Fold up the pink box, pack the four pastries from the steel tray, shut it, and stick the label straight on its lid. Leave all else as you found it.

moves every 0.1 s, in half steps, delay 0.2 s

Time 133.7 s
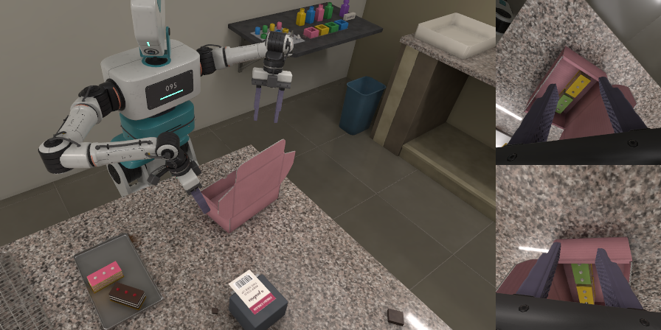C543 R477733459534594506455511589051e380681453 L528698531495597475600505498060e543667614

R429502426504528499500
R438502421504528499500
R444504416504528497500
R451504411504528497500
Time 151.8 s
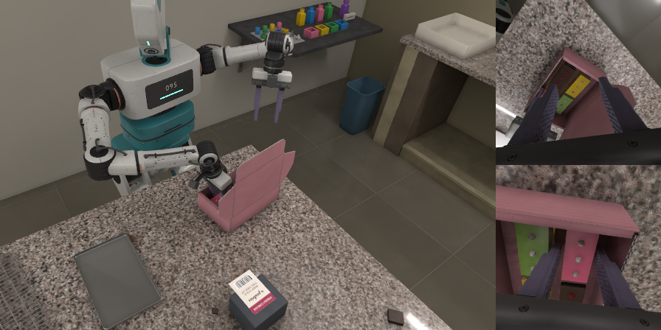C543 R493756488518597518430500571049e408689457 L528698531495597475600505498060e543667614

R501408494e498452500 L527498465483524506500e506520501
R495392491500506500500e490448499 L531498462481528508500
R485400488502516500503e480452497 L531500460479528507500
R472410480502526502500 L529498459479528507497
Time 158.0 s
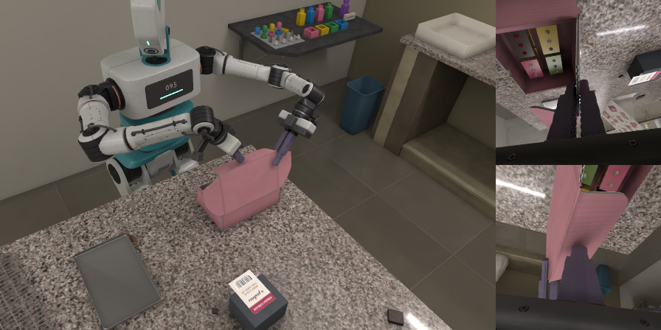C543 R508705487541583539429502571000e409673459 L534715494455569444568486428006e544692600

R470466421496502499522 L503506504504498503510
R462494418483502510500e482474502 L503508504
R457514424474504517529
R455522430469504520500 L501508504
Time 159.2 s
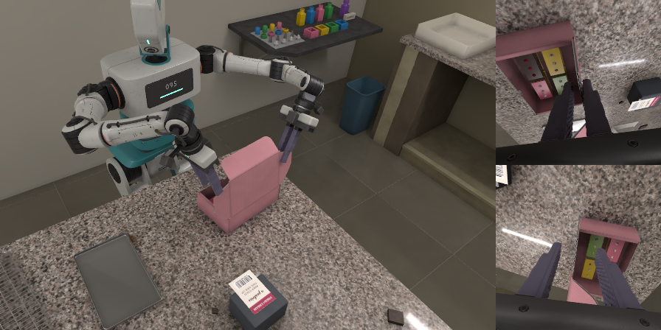C543 R488702450529595511431512572050e400666458 L542716500470584455570487430014e544683599

L528496530523496477500
L516496518514498486500
hold
hold
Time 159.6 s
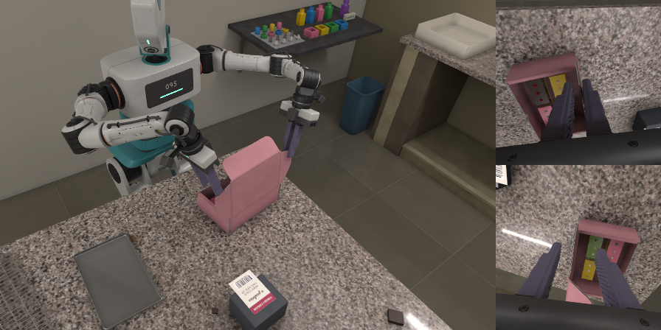C543 R487702450528595511431512572050e400666458 L548715507487594470570487429014e543677596

L500502500500500500486
hold
hold
hold
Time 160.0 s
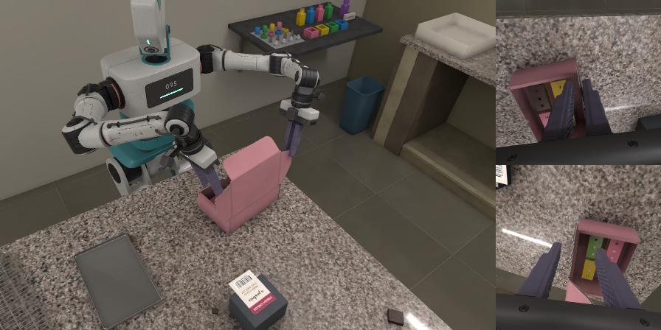C543 R488702450529595511431512572050e400666458 L549715507489595472570487429013e543676596

hold
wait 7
R504514503500502500500
R507530505500504500487
R509538505
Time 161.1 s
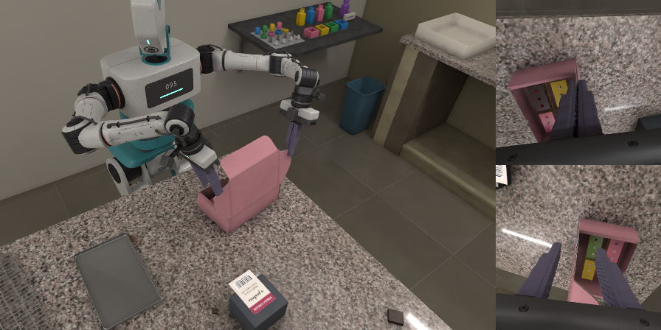C543 R488702450529595511431512572050e400666458 L549715507489595472570487429002e543676596

R511540506500500500475
R513542506
R514540504e500512500
R508526503
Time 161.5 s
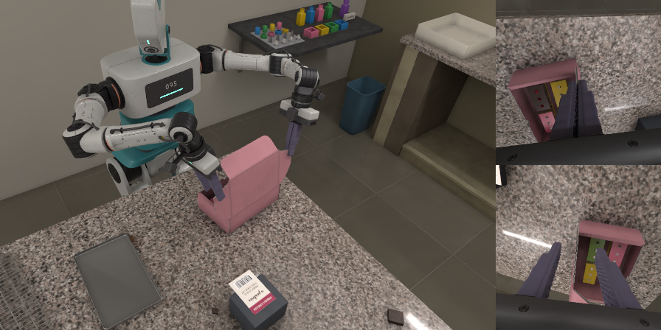C543 R490709451529595510433512573050e400669457 L549715507489595472570487429002e543676596

hold
hold
R500500500500500500475 L498500502
hold
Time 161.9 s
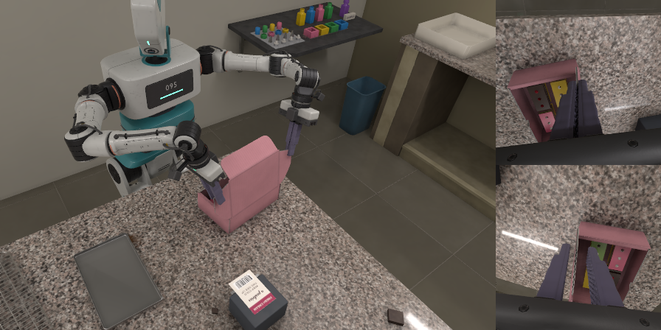C543 R491715451529595510433512573025e401671457 L549715507489595472570487429002e543677596

R500500500
hold
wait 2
R495500505502514498500 L494502503500484502500
R491502511503530496500 L489502509497470504500e507498527
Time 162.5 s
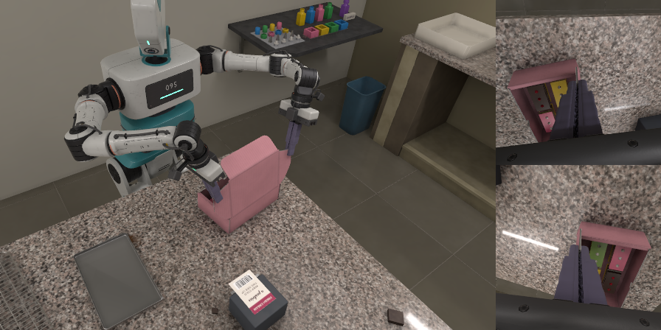C543 R491715451529595510433513573002e401671457 L549715507489595472570487430002e543677596

R490502513504536497500 L487502508497464504500e506500533
R492502513504534497500 L487502508497464504500e505500525
R494502513504534497500 L487502506497464504500e503500521
R494502515504536497500 L485502506497464504500e502496514
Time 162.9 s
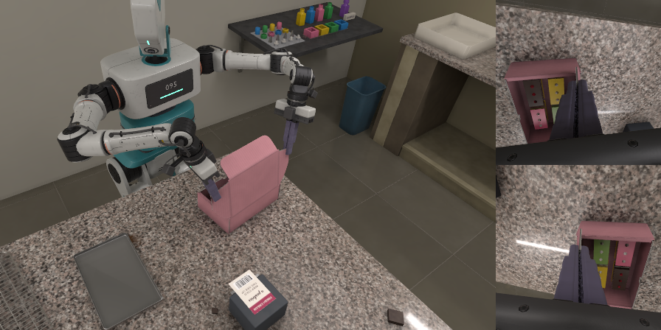C543 R490715453532594506447513584002e396671456 L547715509493595468582487444002e544677601

R494502515504536497500 L485502506499464504500
R496502516504534499500 L485502504499464504500
R498502516506534499500 L485502504499464504500
R498502516504534497500 L486502502497464504500
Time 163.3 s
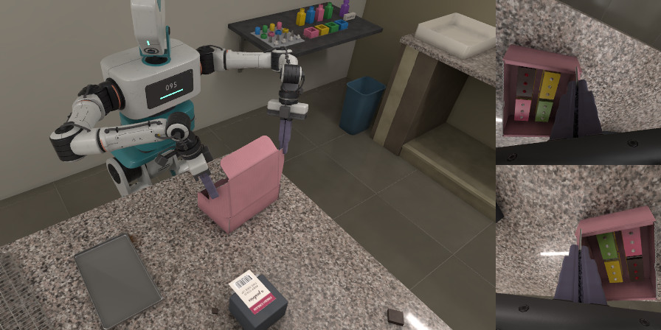C543 R489716456536593498473512595002e391671455 L544716510500593464594488468002e544677606

R500502516504534497500 L486502502497464504500
R500502516504534497500 L486502500499464504500
R502500516504534497500e505484505 L486500498499464504500
R502502518504534497500 L486500498497462504500
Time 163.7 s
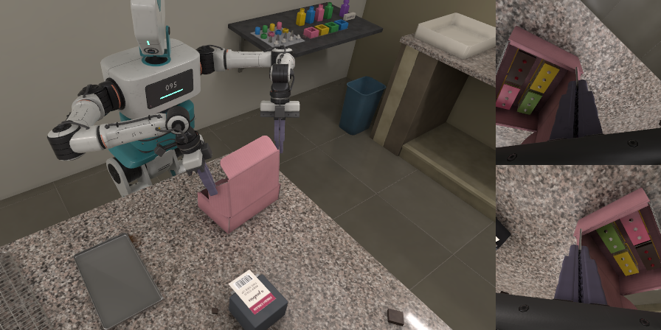C543 R488716459537593491499510600002e391670455 L540716511508593463599490496002e545676607

R504502517504534497500 L484502498497462504500
R504502517504534497500 L484502498497464504500
R504500515504534497500 L484500496497466506500e494484481
R506500515504534497500 L485500494497464506500
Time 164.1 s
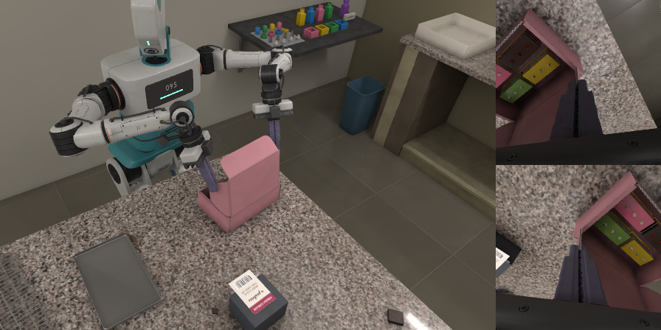C543 R489716462535592484526507596002e392667456 L537717511516592464597493524002e544675605

R508500515504534497500 L487500492497464504500
R508502513504534497500 L487502492497464504500
R508500513504534497500 L487500492497464504500
R510500513504534497500 L487500490497464504500
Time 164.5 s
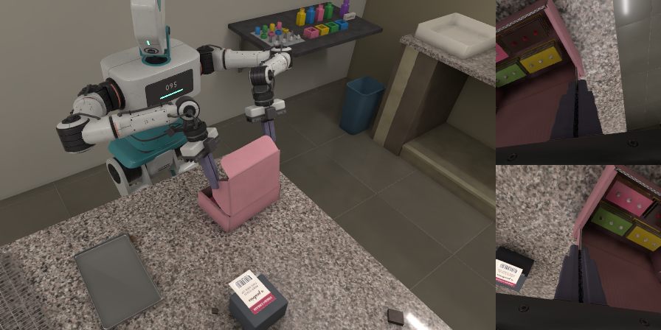C543 R490716465532592477551504586002e397664458 L534717509522592467587496549002e543673600

R511500511504536497500 L489500489497466504500
R509502511501532494500e524484513 L489502491496468501500
R498508514491518489500 L488508502489480492500
R488516517482506482500 L484516514482494484500
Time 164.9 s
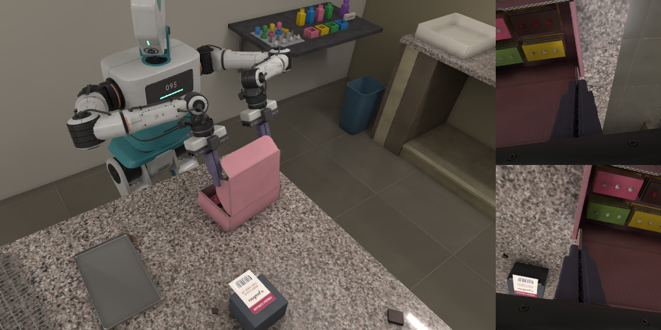C543 R492716468527592471572500569002e404663460 L531717507528592473570500571002e541671593

R484520518479500477500 L482520518479500479500
R482522518481500479500 L482520518481500479500e507506521
R484524516481500479500 L484524516482500480500
R484526516481500479500 L486524516482500480500
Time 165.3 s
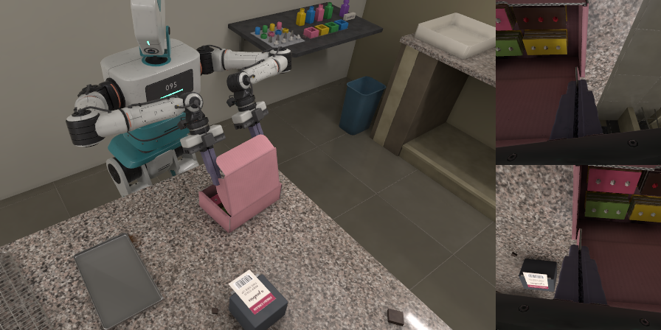C543 R490719471536583458578498563002e402662460 L528720509541584463564503577002e542673596

R484526514480498481500 L486526514482502480500
R484526512480496483500 L490524515484504480500
R487524508479490487500 L494522515489510478500
R487522504481486493518 L496520514495514479500
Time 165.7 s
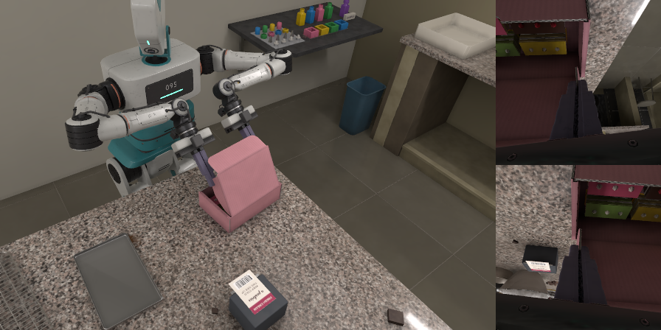C543 R487724475549568446576496564002e401664458 L525725512553568450565505576002e543676598

R492514503488490498500e500502500 L497512508500508488500
R496506501
hold
L502498498500500500500
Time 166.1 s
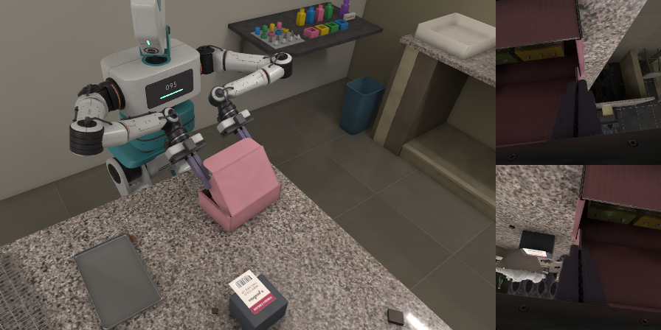C543 R484729476558556441571500571007e402667458 L524729515558556441571500571002e544680599

hold
R498496502
R482482516
R468472528 L500500500
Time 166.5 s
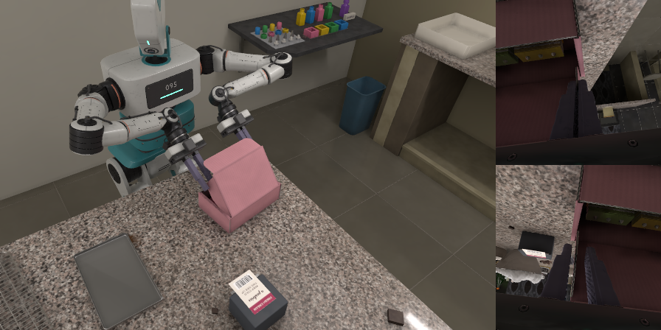C543 R484729476558557442571500571020e402667458 L524729515558558442571500570002e544680600

R469476520505500505500
R473488503513500512500
R467488472518500518500
R463482445522498519494
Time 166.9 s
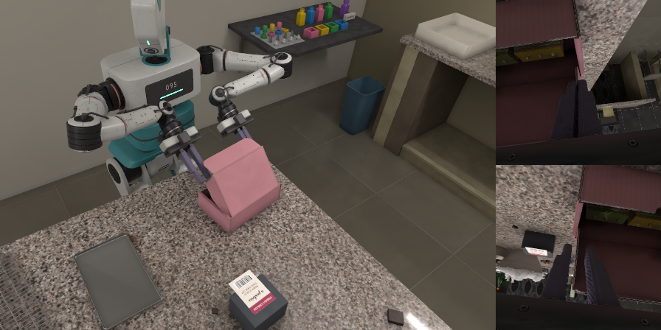C543 R478724480556560444571500571020e398664458 L524729515558557442571500570002e544680600

R490484440528496516500
R525488447531494512489e448504499
R549488452531492508500
R554486455531492506500
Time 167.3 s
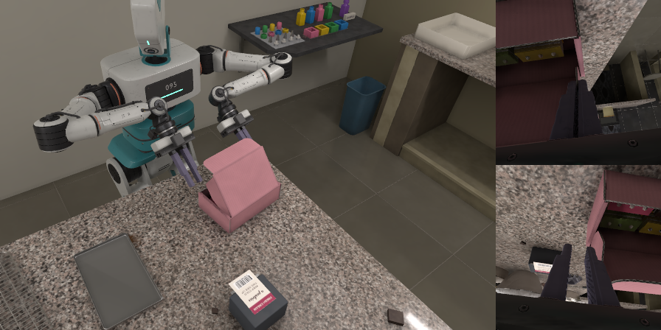C543 R474721470549576458569495572008e379664456 L523729515558558442571500571002e544680600

R554488455531492506500
R558488461531490506492
R564492486531490506500
R568496517529492506500
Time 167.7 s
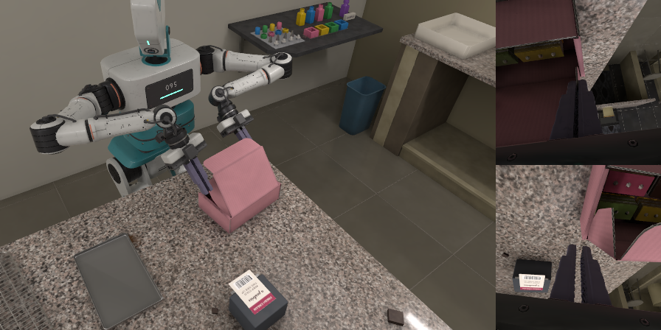C543 R485718461547586478566483573008e381666456 L523729515558558442571500570002e544680600

R571500544526494505500
R571502562524494505500e581498517
R571504572524494503500
R565508571522494503500
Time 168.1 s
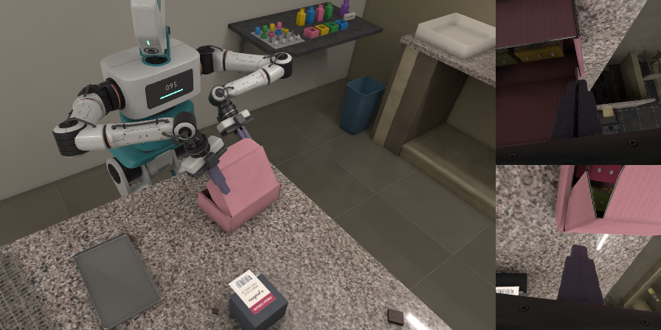C543 R501717465542591504562468571000e401667458 L523729515558558442571500570002e544680600

R538522563518496502500
R511530552512498502500
R498522530
hold
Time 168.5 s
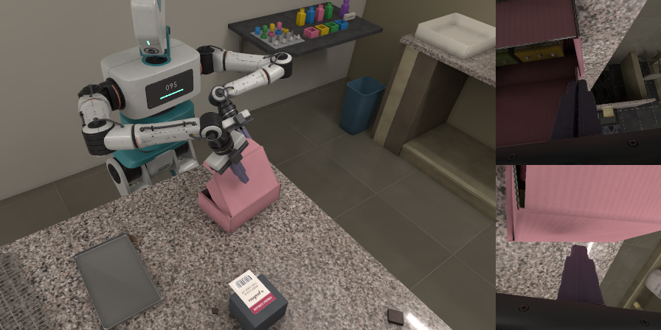C543 R512720478539590518561460569000e411670460 L524729515558558442571500570002e544680600

hold
hold
hold
hold
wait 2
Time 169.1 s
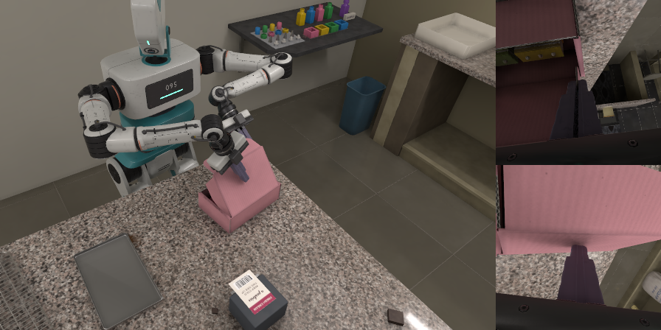C543 R512722482539590520560458568000e411671460 L523729515558558442571500570002e544680600

L502500498498500500518
hold
hold
L500500500
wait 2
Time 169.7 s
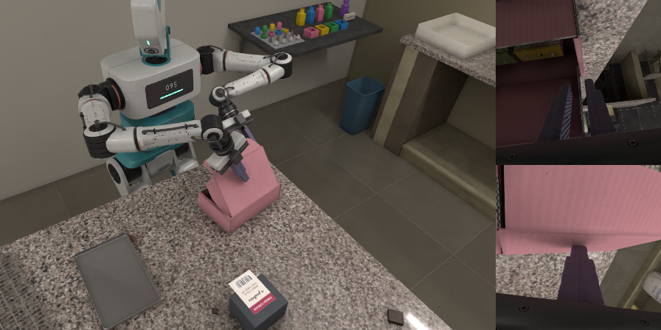C543 R512722482539590520560458568000e411671460 L524729515558557441571500570020e544680600

R498504500 L491490509e498490498
R496506503 L475476525e495478493
R495508505 L472472531504500503500
L486482528511500508500
L510488532516500514500
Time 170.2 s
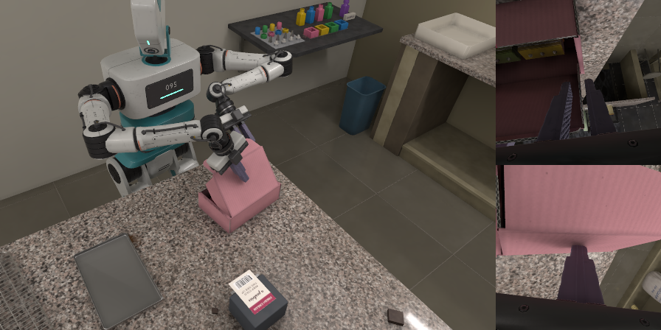C543 R512723482540590520560458568000e411671460 L520726519557557441571500570020e544678600

L534484545520498519500
L532476549521500521492
L509470539521500523500
R498506502 L484468526523500523487
